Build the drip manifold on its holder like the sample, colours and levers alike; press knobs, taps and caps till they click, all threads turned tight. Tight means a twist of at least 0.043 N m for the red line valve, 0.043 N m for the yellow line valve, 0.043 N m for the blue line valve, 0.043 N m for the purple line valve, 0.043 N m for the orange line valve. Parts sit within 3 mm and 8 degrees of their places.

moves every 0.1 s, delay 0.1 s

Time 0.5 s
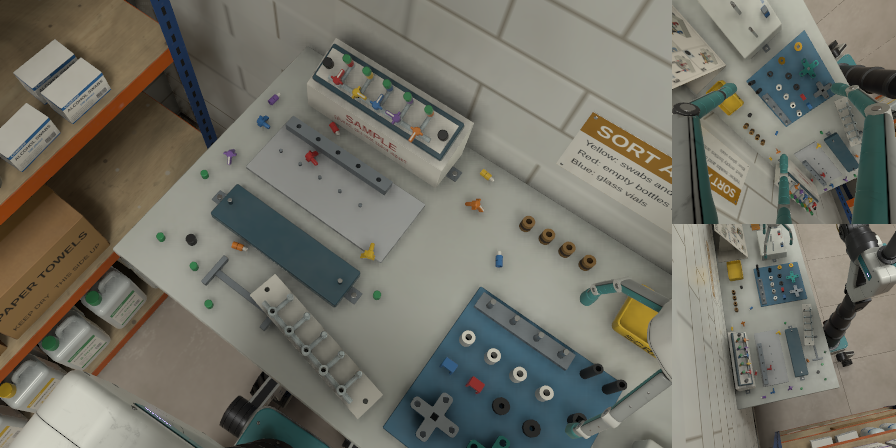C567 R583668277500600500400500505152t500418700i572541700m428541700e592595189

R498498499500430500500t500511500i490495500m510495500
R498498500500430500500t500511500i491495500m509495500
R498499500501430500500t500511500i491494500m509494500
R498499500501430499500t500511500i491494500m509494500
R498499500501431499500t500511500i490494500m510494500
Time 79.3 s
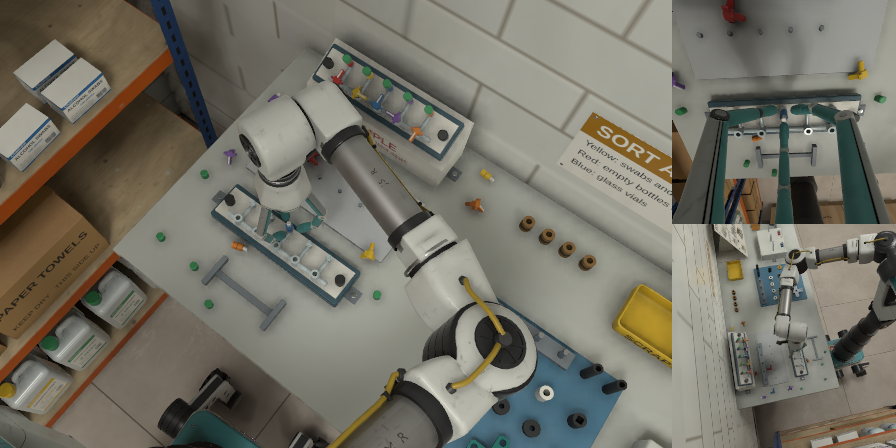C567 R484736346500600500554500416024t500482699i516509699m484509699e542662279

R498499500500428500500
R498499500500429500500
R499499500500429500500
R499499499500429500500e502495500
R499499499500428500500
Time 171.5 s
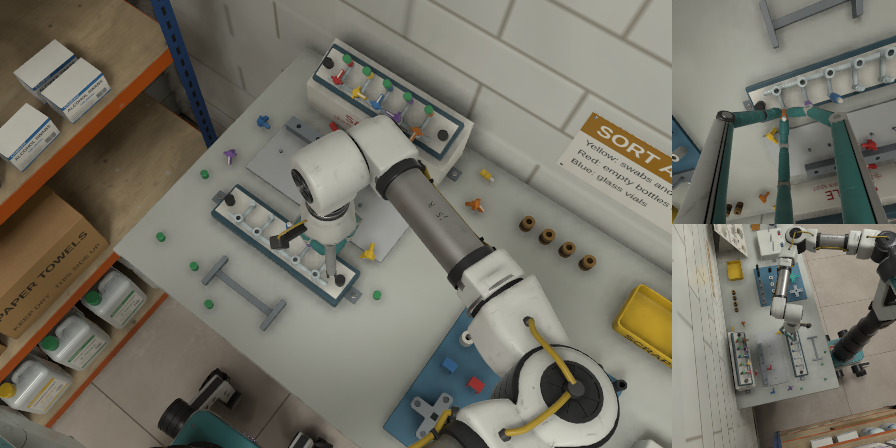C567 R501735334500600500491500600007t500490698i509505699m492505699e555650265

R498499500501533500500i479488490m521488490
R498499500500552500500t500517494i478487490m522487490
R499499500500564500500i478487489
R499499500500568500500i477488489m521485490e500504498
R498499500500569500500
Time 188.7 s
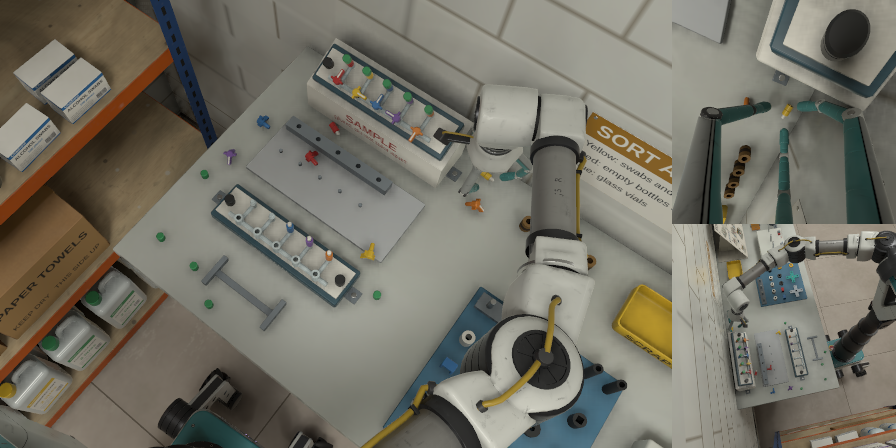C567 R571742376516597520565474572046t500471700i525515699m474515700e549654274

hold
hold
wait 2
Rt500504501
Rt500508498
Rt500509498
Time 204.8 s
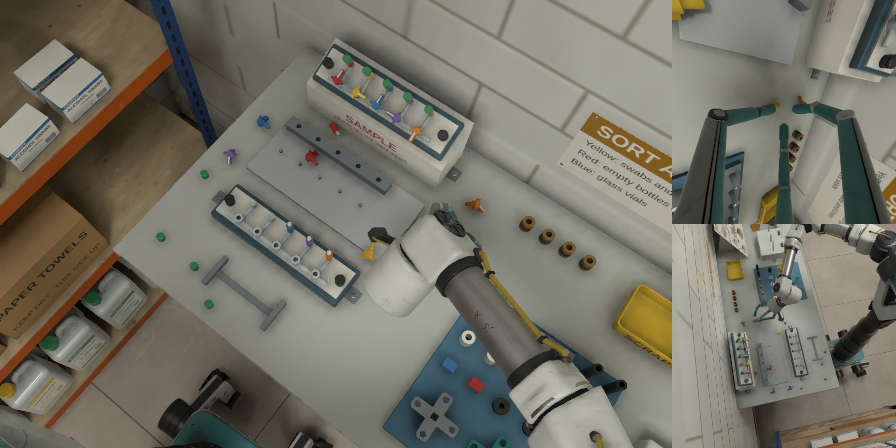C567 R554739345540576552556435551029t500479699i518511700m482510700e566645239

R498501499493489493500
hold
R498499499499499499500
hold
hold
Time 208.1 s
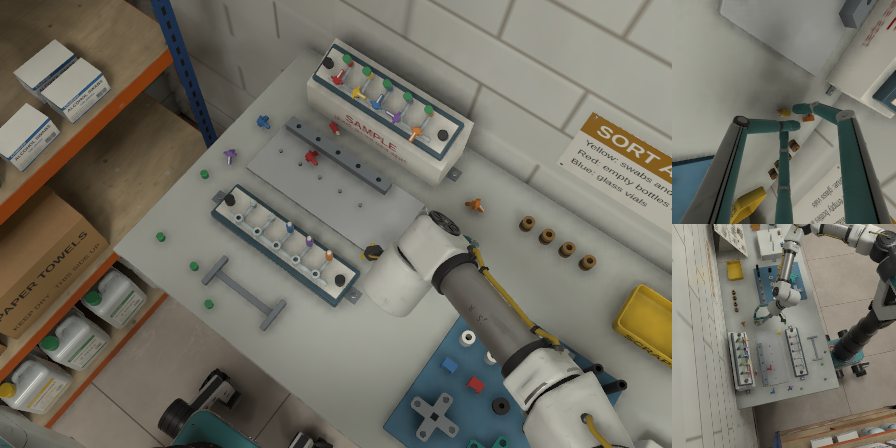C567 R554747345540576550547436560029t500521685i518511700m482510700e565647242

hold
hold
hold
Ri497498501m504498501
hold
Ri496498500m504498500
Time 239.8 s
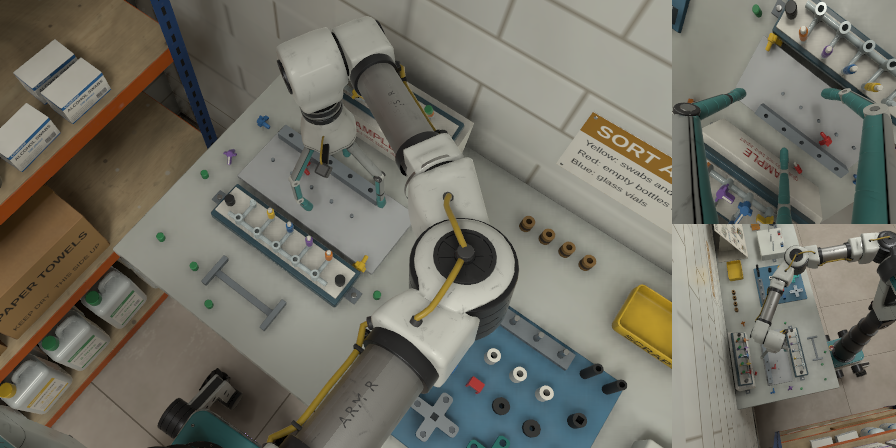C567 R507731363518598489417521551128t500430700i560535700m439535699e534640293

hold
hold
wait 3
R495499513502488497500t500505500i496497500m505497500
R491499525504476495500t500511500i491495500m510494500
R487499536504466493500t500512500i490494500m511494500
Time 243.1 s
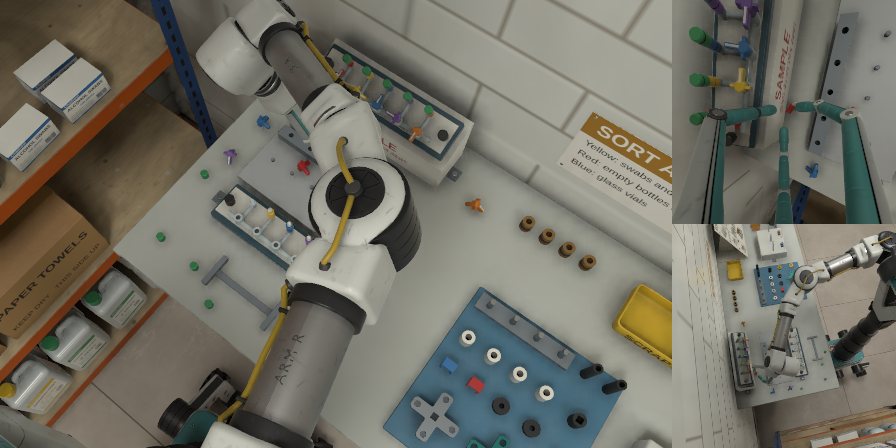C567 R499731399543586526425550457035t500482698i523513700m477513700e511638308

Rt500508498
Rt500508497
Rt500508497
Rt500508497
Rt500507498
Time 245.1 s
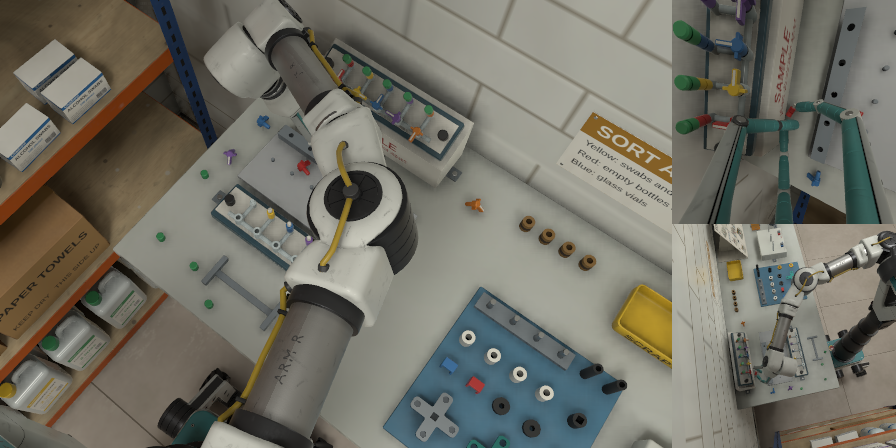C567 R501736400543587526425550457037t500521686i524513700m477513700e510641308

R507515503
hold
hold
R499500500
hold
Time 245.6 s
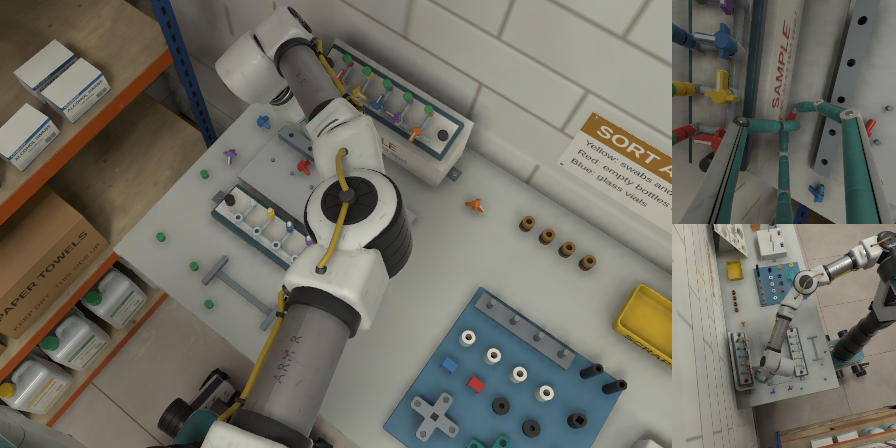C567 R503740401543586526425550457038t500521685i524513700m477513700e509644308

R499499500
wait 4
R500504500
R501509501
R501513502
R501512502
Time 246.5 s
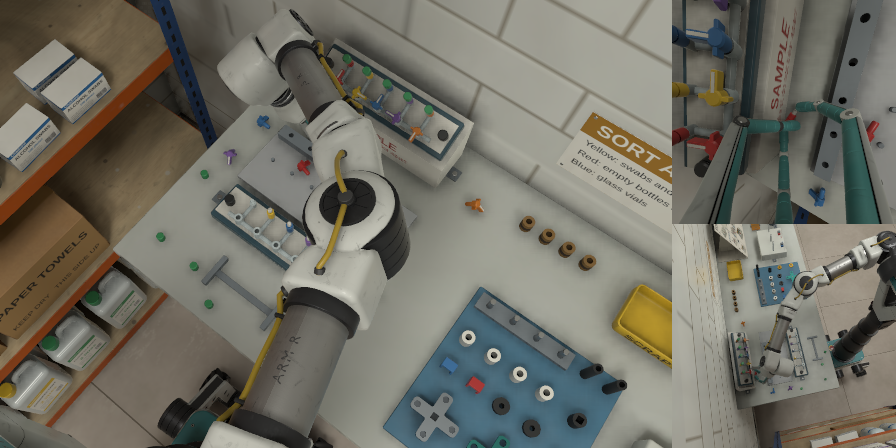C567 R504743402543586526425550457038t500521685i524513700m477513700e508646308

R500508501
hold
R499500500500500500500
hold
hold
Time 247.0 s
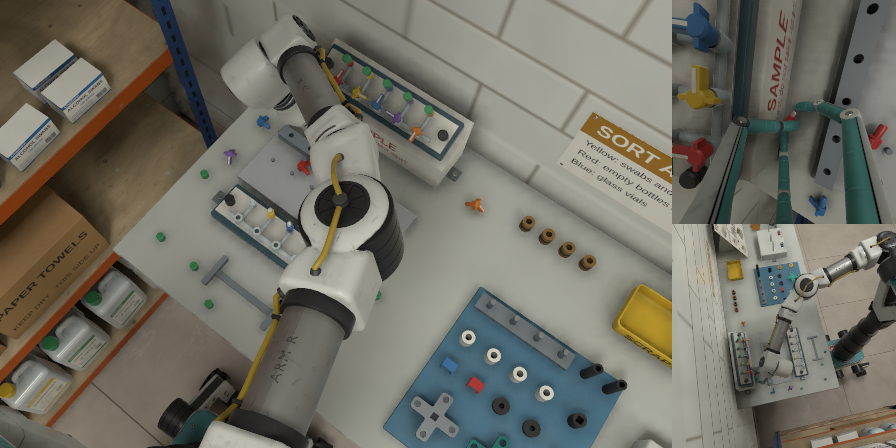C567 R504745402543587526425550457038t500521685i524513700m477513700e507647308

hold
Ri495498500m504498500
hold
Rm504498500
Ri496498500m503498500
Ri498498500
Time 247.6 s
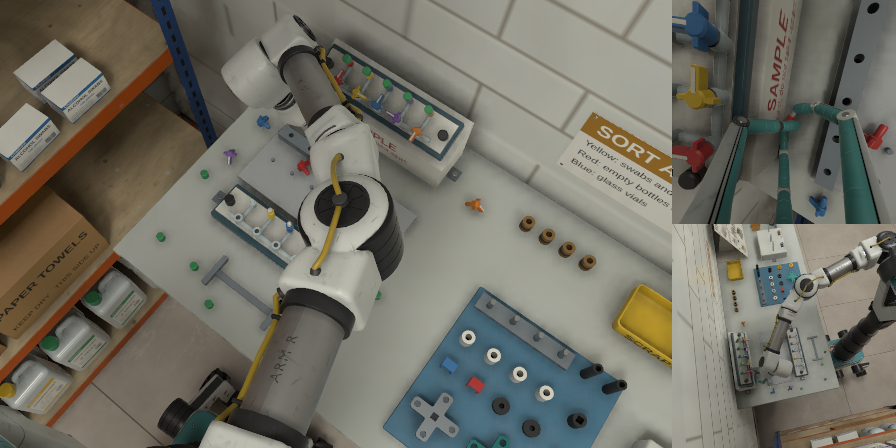C567 R504745402543587526425550457031t500521685i519511700m481511700e507647308

Ri496498499m503498500
Ri496497499m505498500
Ri495498498m506498499
Ri494498498m507498498
Ri493500498
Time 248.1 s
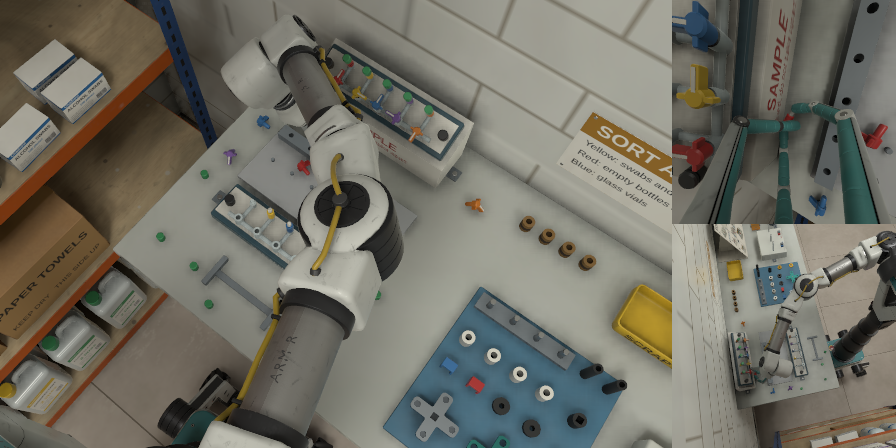C567 R504745402543587526425550457029t500521685i518509699m482510700e507647308

Ri493501499m506499498
Ri492502499m506499498
hold
hold
R500486492501504502500i493499498
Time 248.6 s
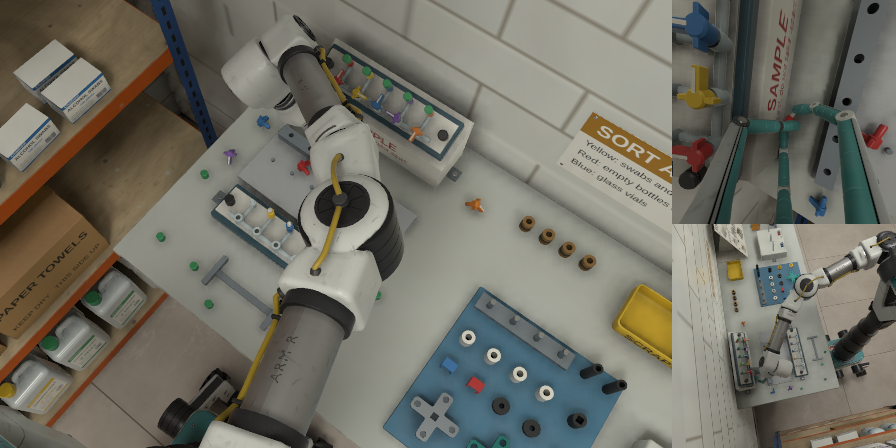C567 R504745402543587526425550457030t500521685i517512700m482510700e507647308

R504474482502509505500i493497498e524478491
R516468467505518510500i494496498e545473480
R528471453506526515500
R536479443507533518500
R540485439506537520500
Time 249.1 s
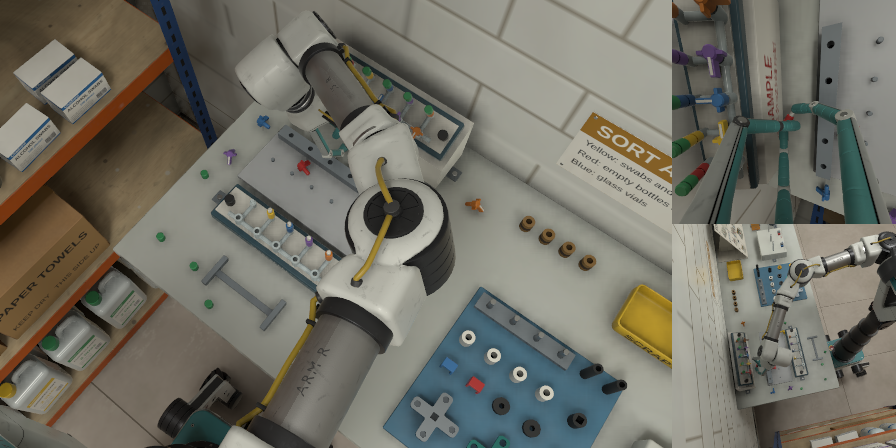C567 R513735386535592521408538487029t500521685i518509700m482510699e526638299

R541491437505539519500
R541495438504540519500
R540498438503540518500
R540499438502540517500
R539500439500540516500e539505441
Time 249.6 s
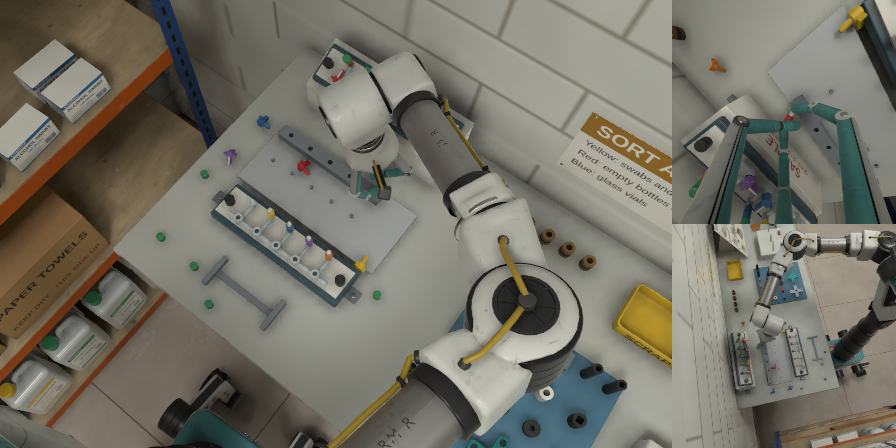C567 R530734360518598511410512542029t500521685i518509700m482510699e550639276

R538502440499539515500
R536507444498538513500
R534511447497535512500
R531516452496532511500
R528519458496528509500
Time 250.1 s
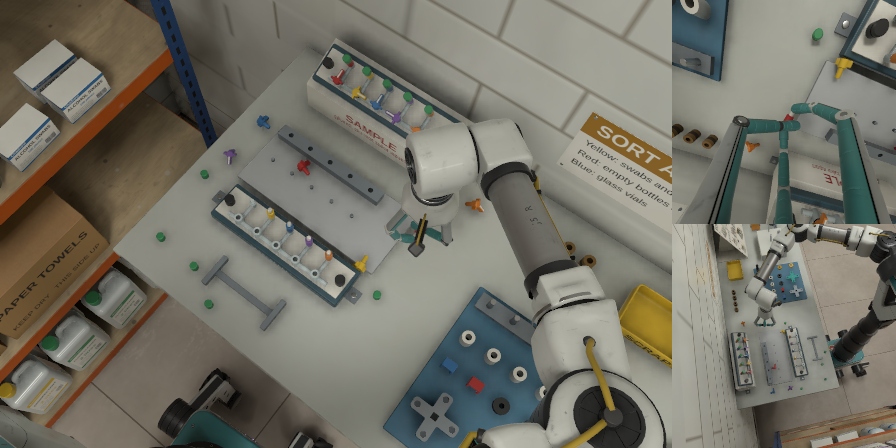C567 R543738340505600503438500578029t500521685i518509700m482510699e562642254

R519523471496520506500
R510523484
R502517494
R499509498
hold
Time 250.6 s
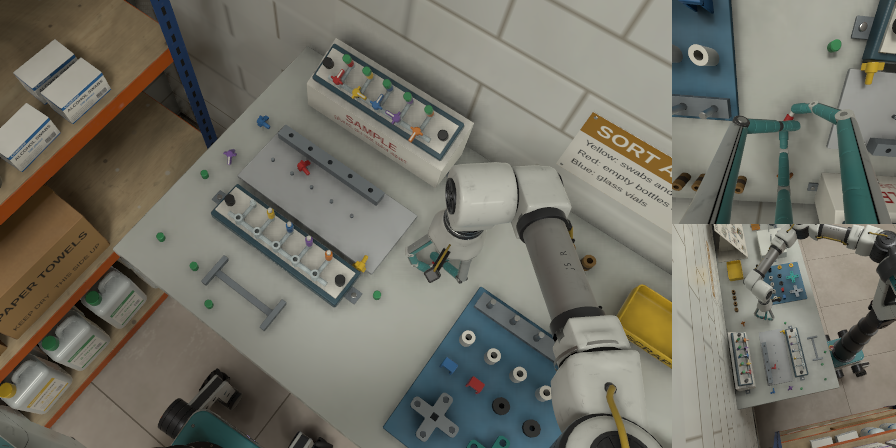C567 R548746332499600499453501588029t500521685i518509700m482510699e563646249

hold
hold
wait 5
R499500500
hold
hold
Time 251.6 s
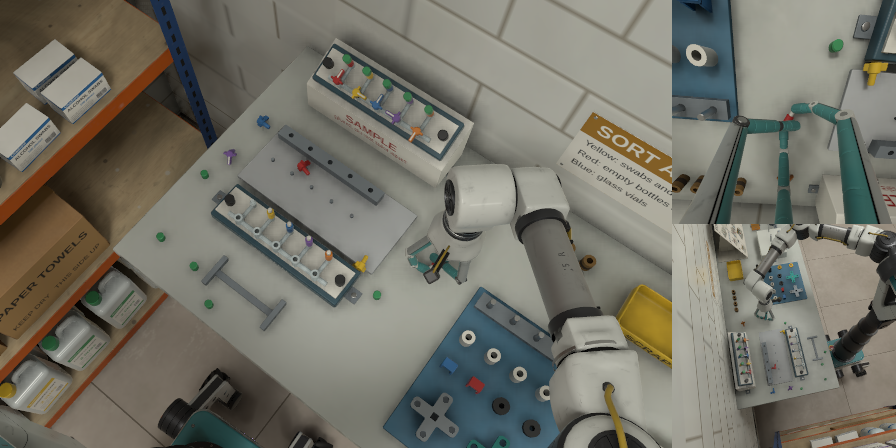C567 R549747332499600499452501588029t500521685i518509700m482510699e563647249

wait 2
Ri504502500m496502500
hold
Ri503502499m497502499
Ri504503500m496503500
Ri504503500
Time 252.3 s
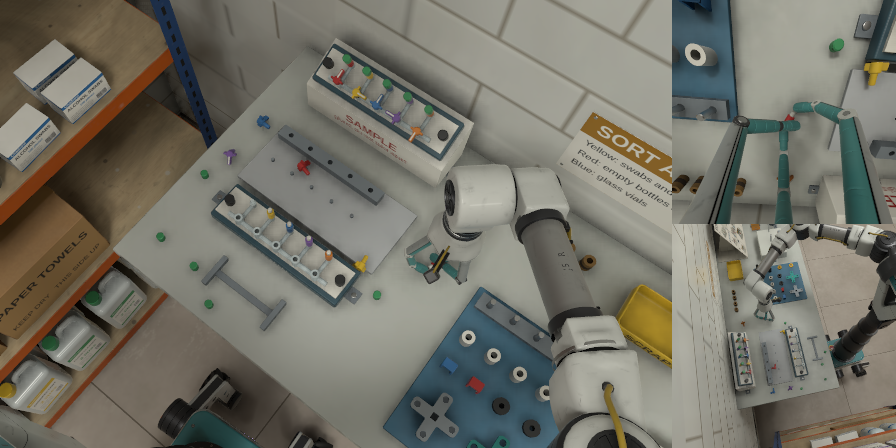C567 R549747332499600499452501588035t500521685i522511699m478512699e563647249

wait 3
Ri500501500
Rm499500500
hold
hold
R498487499
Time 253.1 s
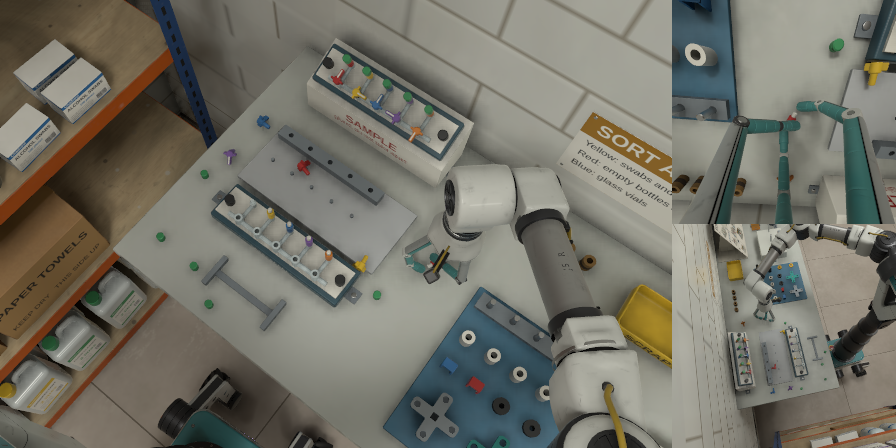C567 R549747332500600499452501588040t500521685i525514699m475514699e563647249

R498477499
R498477500
hold
hold
hold
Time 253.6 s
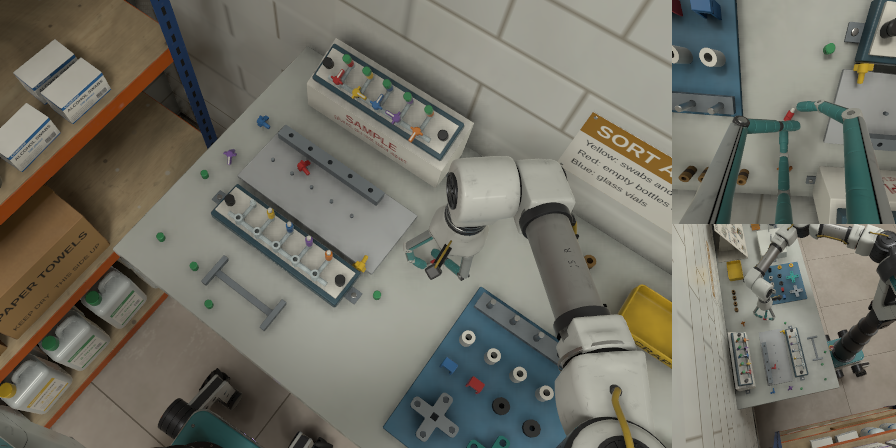C567 R548741332500600499452501588040t500521685i525514699m475514699e564644248

hold
hold
R497494499503488495500t500458514i493496500m507496500
R496491500505475490500e503487493
R495490499505465485500m506497500e503486493
R494491499504462483500e502485496
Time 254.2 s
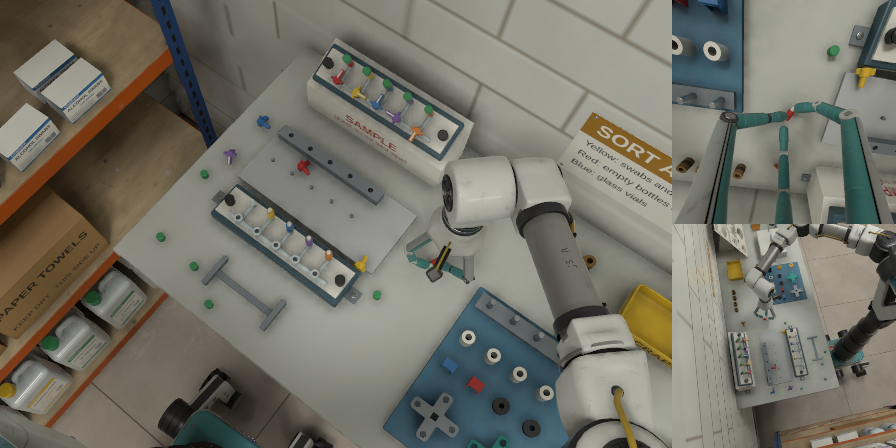C567 R548739332508600504435502576028t500481699i518511699m482510699e564641247

R494494500502461481500
R494496501501461481500
R494498500499462480500
R494498500498462479500
R494499500496463478500
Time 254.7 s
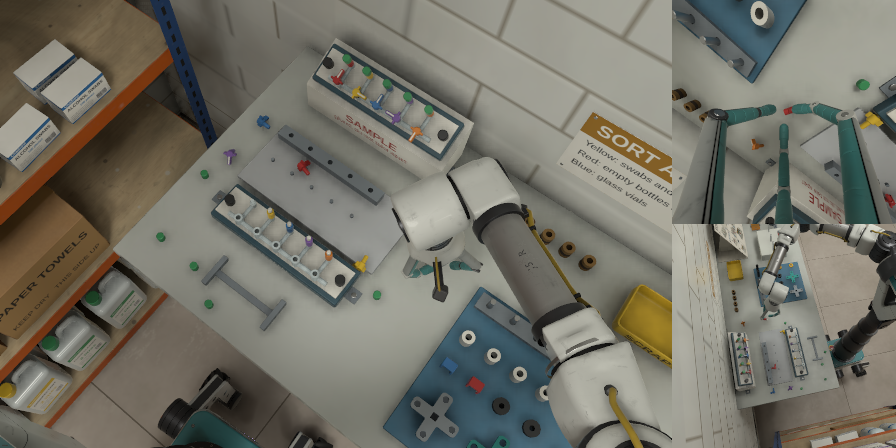C567 R548737333527595515409520536029t500480699i518510699m482510699e564637247

R494500500494464477500e497490513
R495502500493465476500e495489517
R494504500491466475500
R495506500490467474500
R495508500489469475500
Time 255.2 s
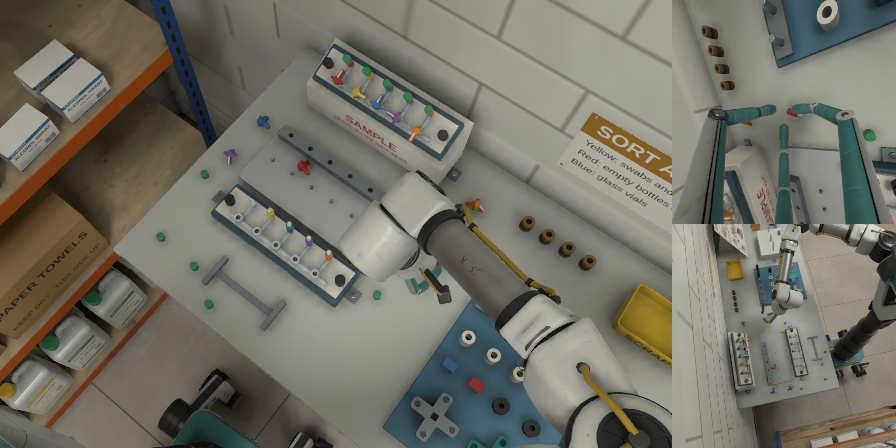C567 R548738334549583528418554481029t500480699i518510699m482510699e562633255

R496507500492478482500
R497503500
hold
hold
R499499500500500499500
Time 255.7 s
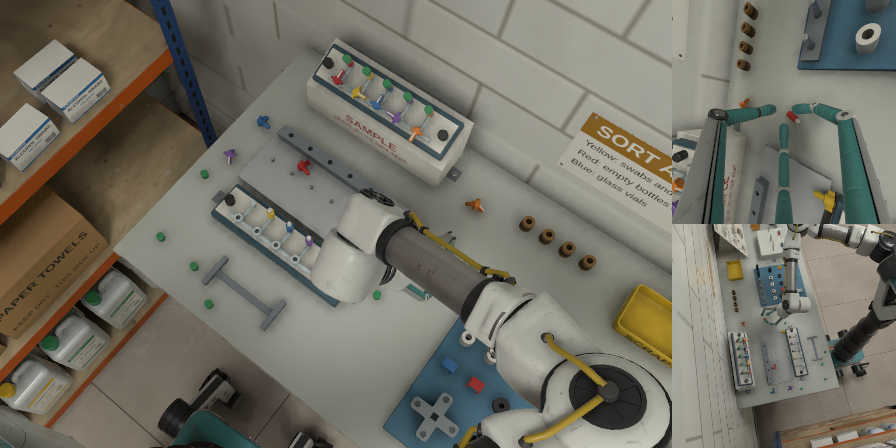C567 R548740334555577532433564462029t500480699i518510699m482510699e560633260

hold
hold
hold
hold
R498504500
R497510501
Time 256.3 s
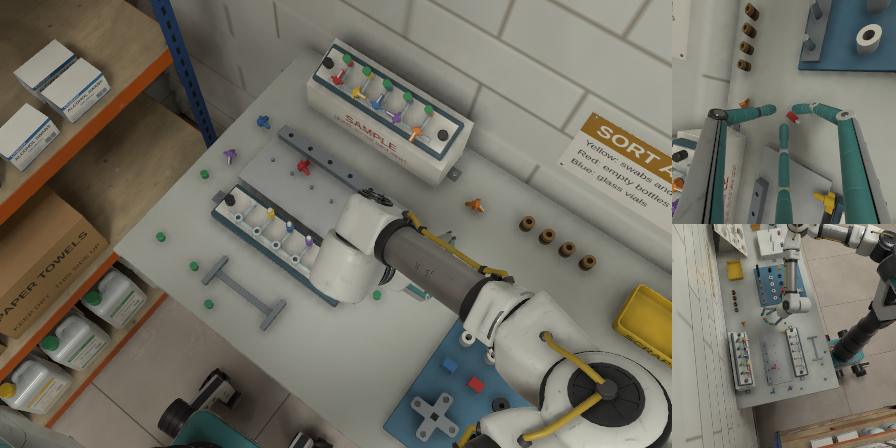C567 R548740334556576532434565462029t500480699i518510699m482510699e559633260

R497514501
R498514501499500500500e498507505
R498509500
hold
hold
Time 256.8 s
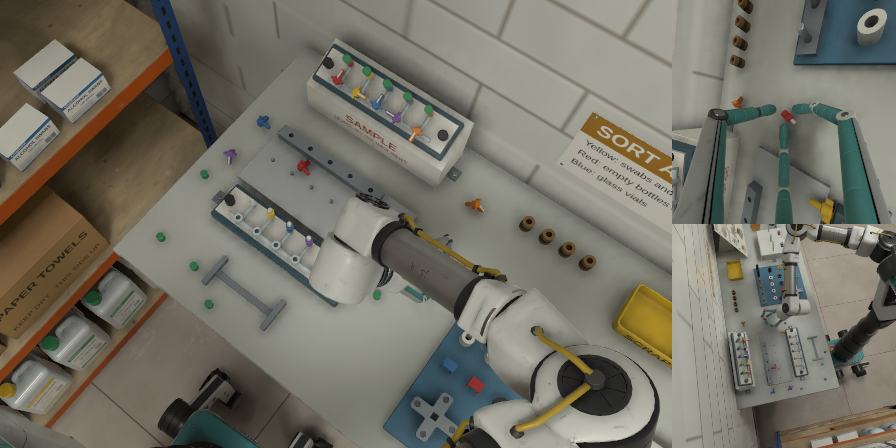C567 R547745335556577532434564462029t500480699i518510699m482510699e558636262

hold
hold
Ri497498501m503498501
hold
Ri497498501m503498501
Ri495497500m505497500
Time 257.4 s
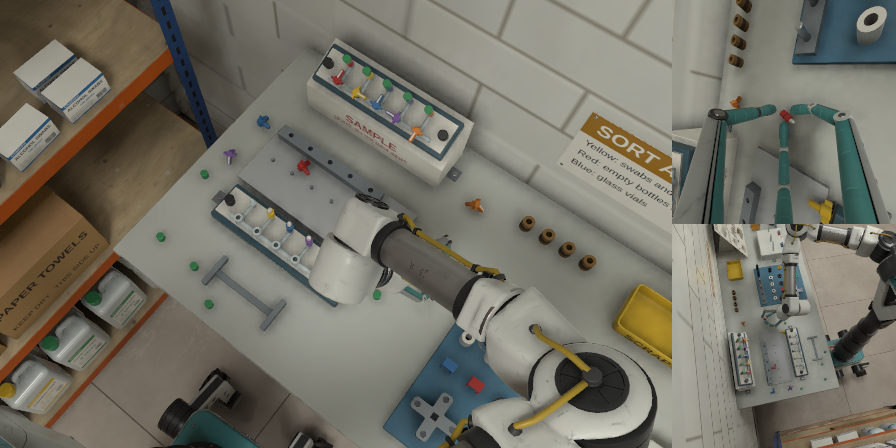C567 R547745335556577532434564462024t500480699i515509700m485509700e558636262

Ri495497499m505497499
Ri495497499m505497499
hold
hold
Ri497500500m503500500
Rm504500499
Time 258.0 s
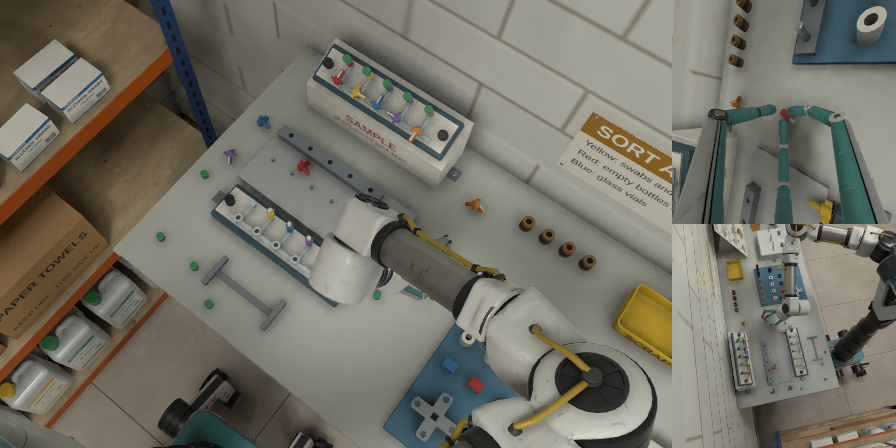C567 R547745335556577532434564462017t500480699i511505700m489505700e558636262

Ri495500499m505500499
Ri495499498
Ri494499498m505499498
hold
R499496500
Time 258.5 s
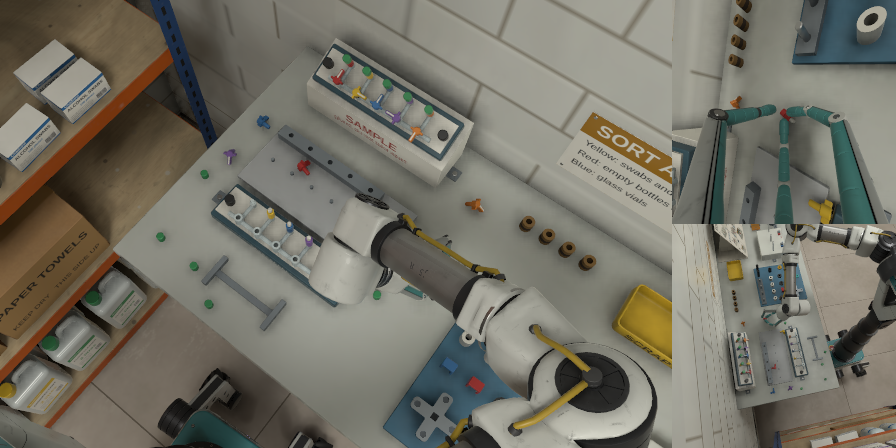C567 R547745335556577532434564462016t500480699i509506700m490506699e558636262

R499491500
R499486500
R498483500
R498485500
R498490500
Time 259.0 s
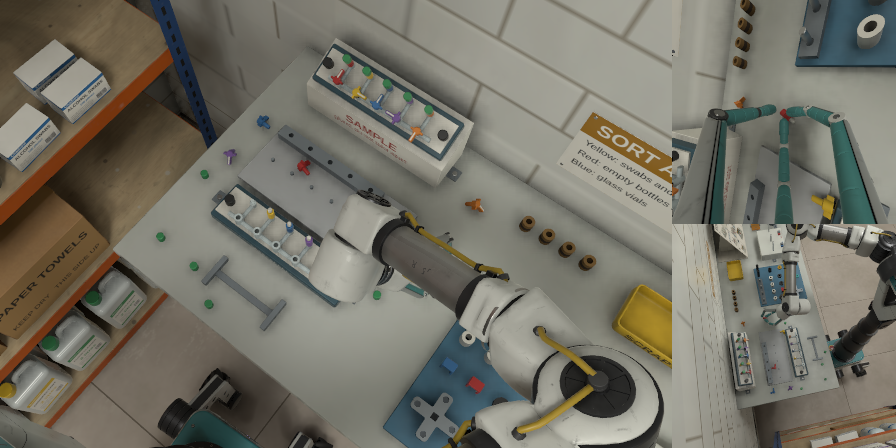C567 R547741335556577532434564462016t500480699i509506700m490506699e559633261

hold
hold
hold
hold
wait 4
R488480503499501506500
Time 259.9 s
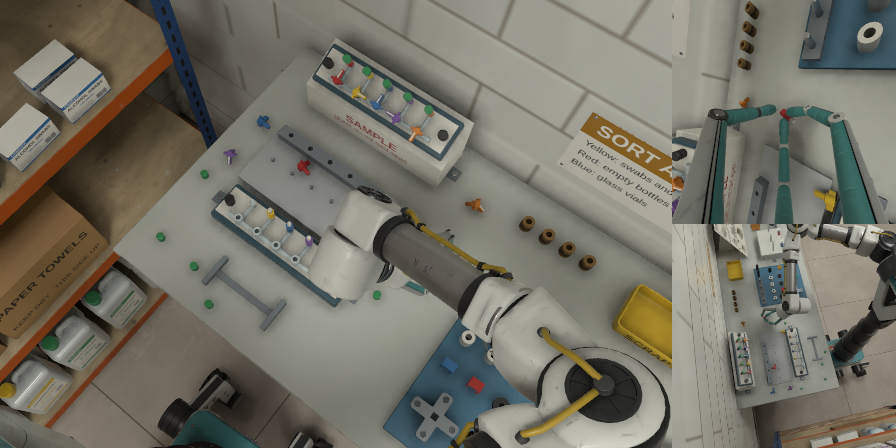C567 R547740335556577532434564462016t500480699i509506700m490506699e559633261

R476463508498503512500e502479493
R459460516496505521500e500479497
R446472521494506528500e498490503
R438483525492507533500e496503509
R435488527491507535500e495511512
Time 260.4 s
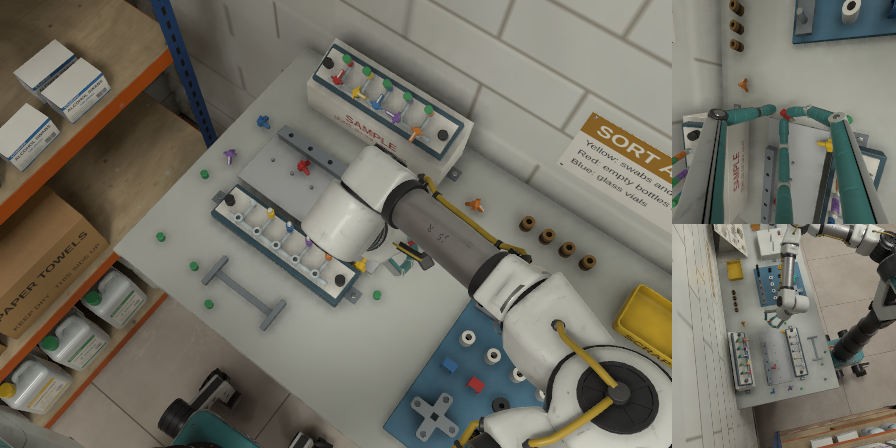C567 R530730340534591523416540463016t500480699i509506700m490505699e558628262

R434489527490508536500
R433490526490508535500
R434491527489508535500
R434493526488508534500
R435495526487508534500
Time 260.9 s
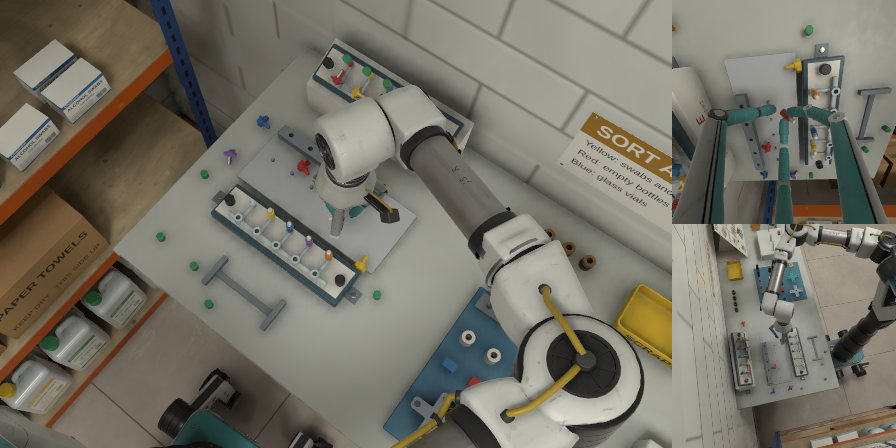C567 R500727349487599505405489472016t500480699i509506700m490505699e553637271

R436497525487508533500
R439504524487508531500
R444511522487507528500
R455520517490505522500
R467523512493503516500
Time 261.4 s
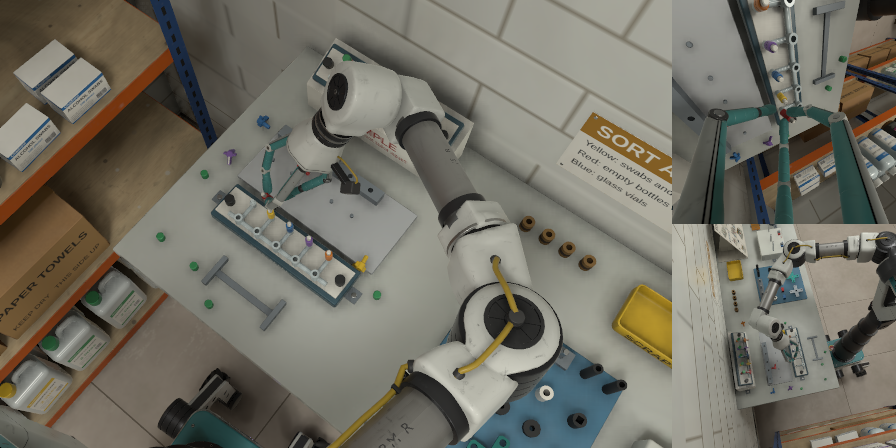C567 R472729358446583489417445489016t500480699i509506700m490505699e542655283

R480519506496502509500
R490510502
hold
hold
hold
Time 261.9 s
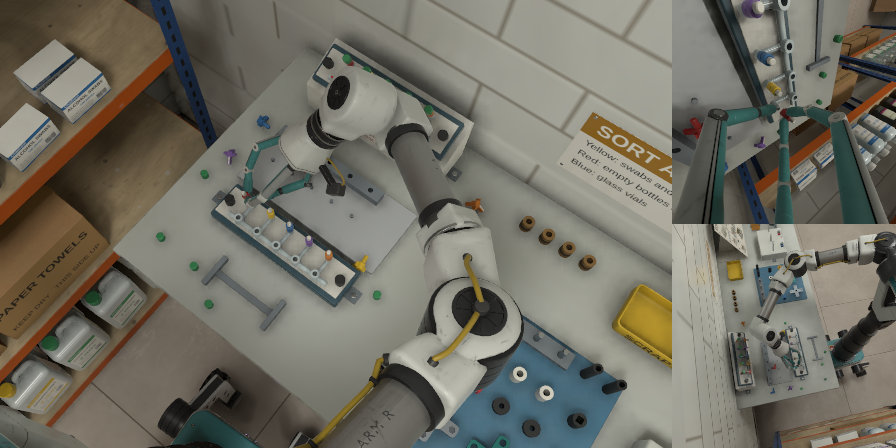C567 R468733359441580487420440491016t500480699i509506700m490505699e539661284

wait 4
R500502500500500501500
R502504500500500503500
R502505500
R501504500
R500502500
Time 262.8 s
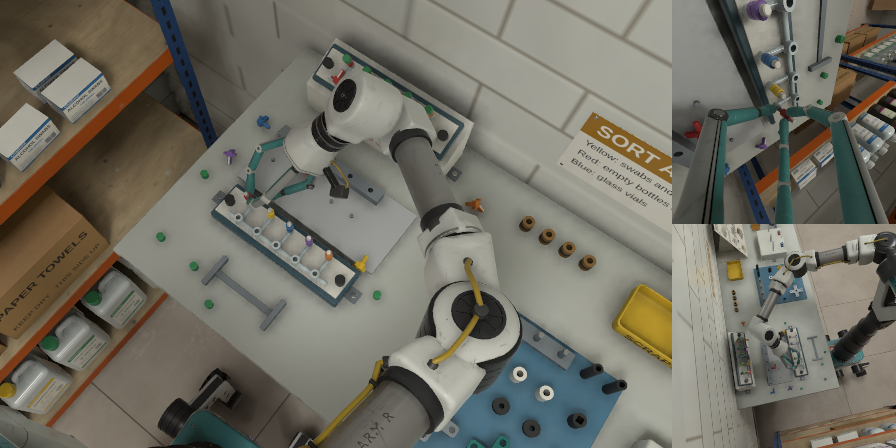C567 R469735359439578487422438491016t500480699i509506700m490505699e539662284

R500501500
R501500500
R502500499500500501500
R502502499500500506500
R503504499500500511500
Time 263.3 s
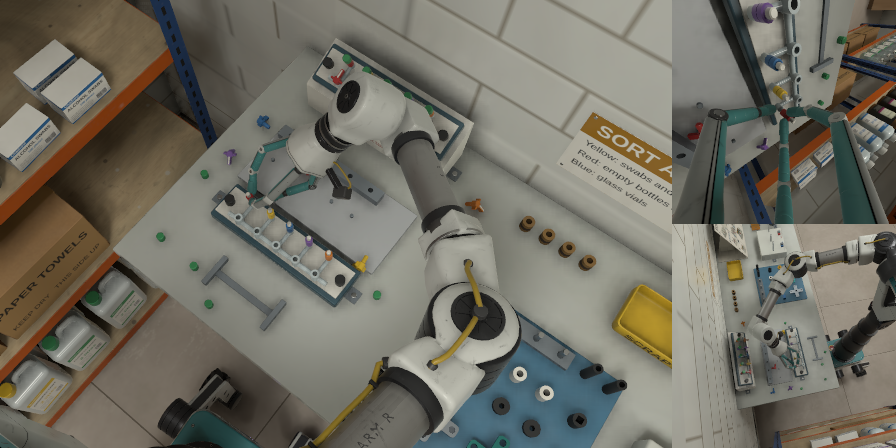C567 R470735359438577487423436491016t500480699i509506700m490506699e539663283

R503505499501500515500
R502505499501500516500i500500499m500500501
R501503500501501512500
Rm499501501
R499500500500500503500i498500500
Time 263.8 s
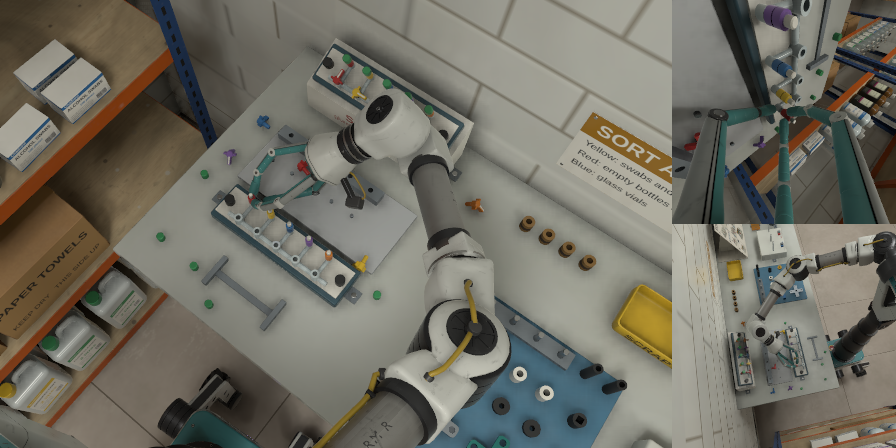C567 R470736359424564488436423491017t500480699i511506699m490506700e537671281

Ri497500501m501500500
Ri496500501m502500499
Rm502499499
hold
Ri496499498m501499499
Ri498500499
Ri499501499
Ri499501499
Ri499501499m501501500
Ri499501499
R498499499i498501499
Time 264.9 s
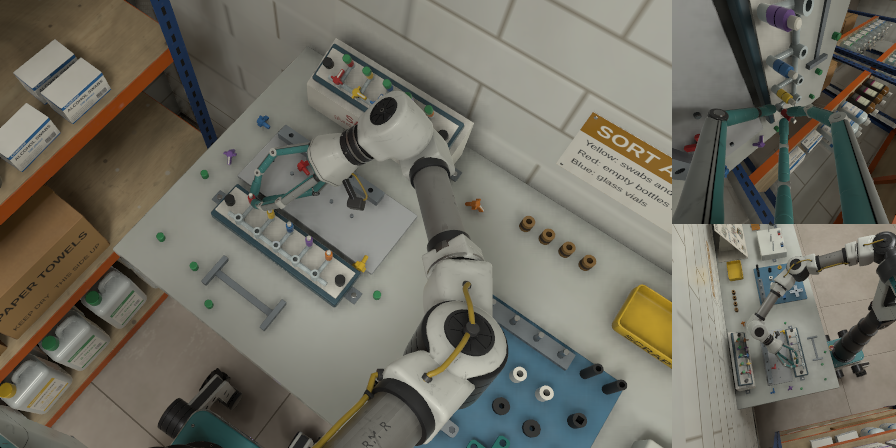C567 R470736359424564488437423491016t500480699i510506699m491506699e537672281

Ri502503499m497502499
hold
Ri503502499m497501499
Ri505502501m495502500
Ri506502501m495503501
Ri505502501m494504501
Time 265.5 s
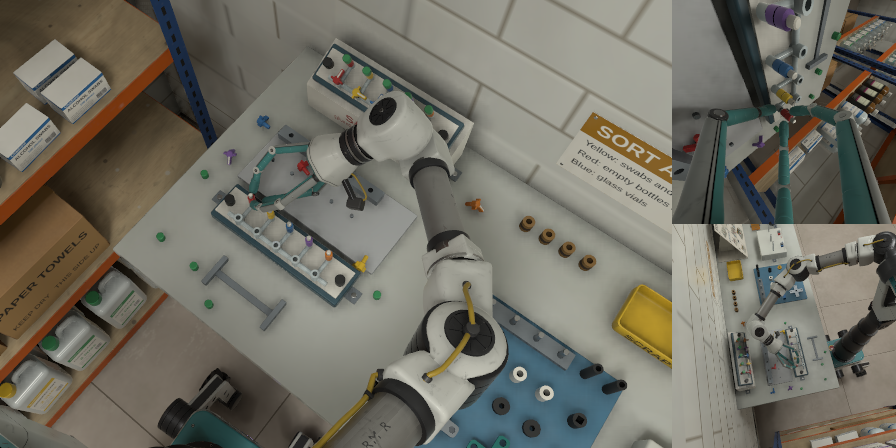C567 R470736359424564488437423491025t500480699i516510699m485508698e537672281

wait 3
Ri501500500
hold
hold
R498488500504497499500t500503500i497498500m503498500
R498478500508493499500t500505499i493496498m506496499
R497475500517486498500t500501500i498500500m501499500
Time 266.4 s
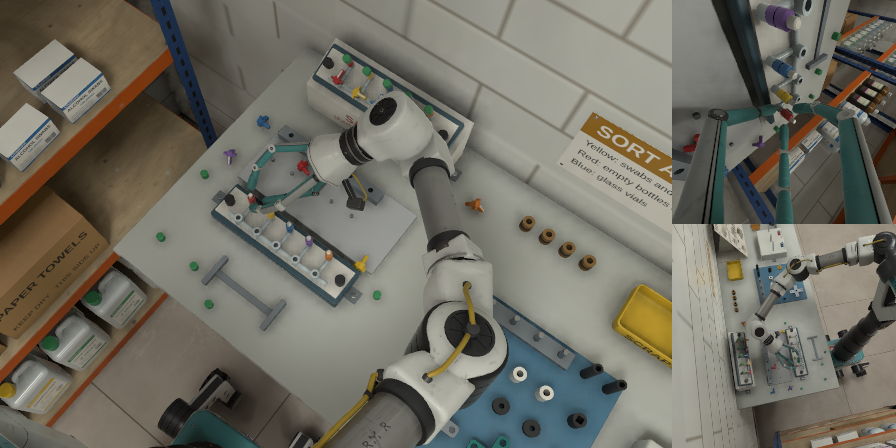C567 R470734359424564488437424487024t500482699i516509699m484509699e538670281

R496481499524479497500t500503499i496498499m503498499
R496487499529474496500t500499501i501501501m499501501
R496490499530472495500
R496492499530470495500
R496493499529470495500
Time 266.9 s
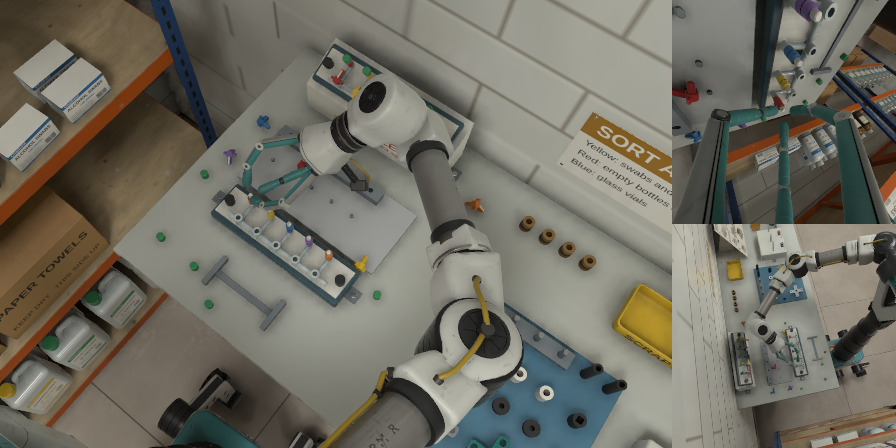C567 R470729359431571489445438444023t500482700i515509699m484509699e540666281

R496494499529469495500
R495494499528468495500
R496495499527467495500
R496496499526466495500
R496497499525466495500e499490504
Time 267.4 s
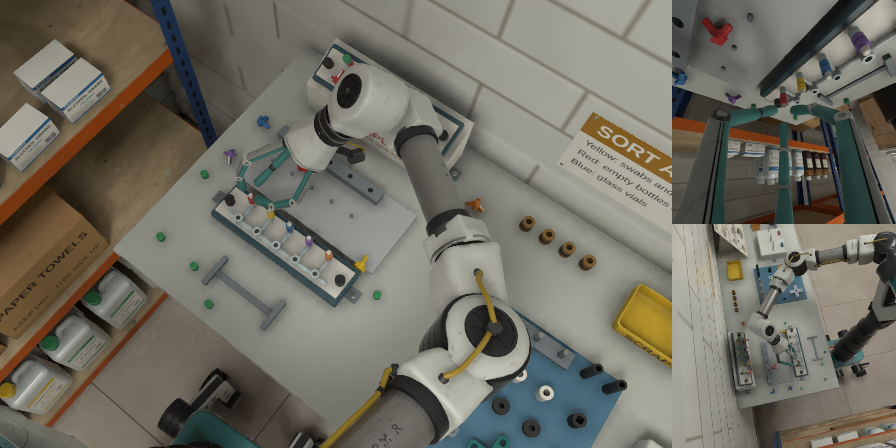C567 R469727359441580490482475405023t500482700i515509699m484509700e541663282

R495497499525466494500
R495496499524465494500
R495497499523464494500
R496497499522464494500
R496497499521463494500
